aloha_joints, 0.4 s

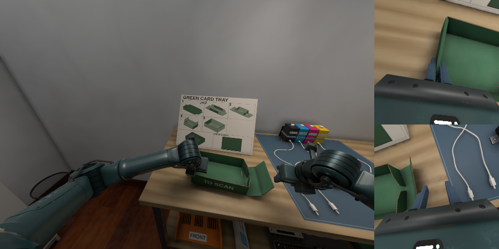R joints 48 57 -47 122 -131 89 55, 482 -265 70, 51 -4 -86, -7 -100 0, 42. L joints 59 26 -67 108 -143 94 65, 504 67 32, 50 -3 -87, -6 -100 0, 7. Torso joints 308. Base. Camera 118 19 463, 86 18 -48, 21 -98 0
[1.029, 0.451, -1.178, 1.889, -2.492, 1.633, 1.142, 0.06, 0.831, 0.996, -0.816, 2.132, -2.292, 1.554, 0.961, 0.38, 0.308, 0.000, 0.000, 0.000]

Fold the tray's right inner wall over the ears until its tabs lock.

[1.029, 0.450, -1.178, 1.889, -2.492, 1.633, 1.142, 0.07, 0.835, 0.980, -0.823, 2.127, -2.305, 1.563, 0.974, 0.38, 0.308, 0.000, 0.000, 0.000]
